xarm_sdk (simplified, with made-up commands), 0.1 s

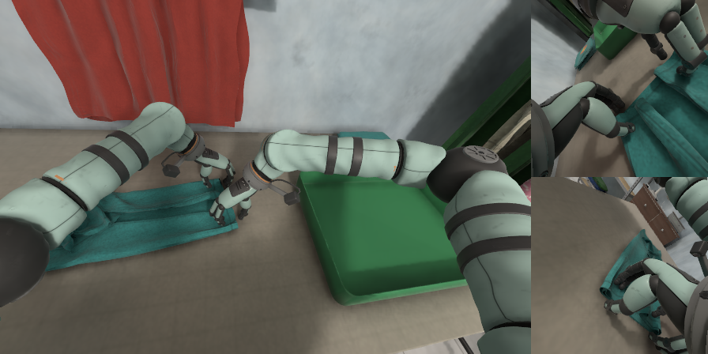R 550 -103 739, 1 0 -100, 0 100 0, 30, tips 12 18 104, 17 61 105, 4 61 105. L 665 -92 738, 0 0 -100, -1 100 0, 31, tips 13 -18 105, 18 -61 105, 3 -61 105. Base. Head -21 24. Camera 281 -34 1160, 63 -32 -70, -32 -94 13
right.set_servo_cartesian([549.6, -103.4, 738.7, 179.9, 0.3, -179.8])
right.set_gripper_position(321)
right.move_thumb(12.2, 17.8, 104.4)
right.move_index(17.4, 61.0, 105.4)
right.move_middle(3.8, 60.6, 105.0)
left.set_servo_cartesian([665.1, -91.6, 737.7, 179.9, 0.0, -179.7])
left.set_gripper_position(324)
left.move_thumb(12.7, -17.7, 104.7)
left.move_index(17.6, -61.3, 105.0)
left.move_middle(3.1, -60.6, 105.3)
base.move(0.0, 0.0, 0.0)
head.move(-20.6, 24.2)

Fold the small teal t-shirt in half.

right.set_servo_cartesian([549.1, -102.6, 736.0, 179.9, 0.3, -179.8])
right.set_gripper_position(323)
right.move_thumb(12.4, 18.3, 104.4)
right.move_middle(3.7, 60.6, 105.5)
left.set_servo_cartesian([665.0, -91.1, 735.7, 179.9, 0.0, -179.7])
left.set_gripper_position(329)
left.move_thumb(13.1, -17.1, 104.6)
left.move_index(17.6, -61.4, 105.0)
left.move_middle(3.1, -60.8, 105.4)
base.move(0.0, -0.1, 0.0)
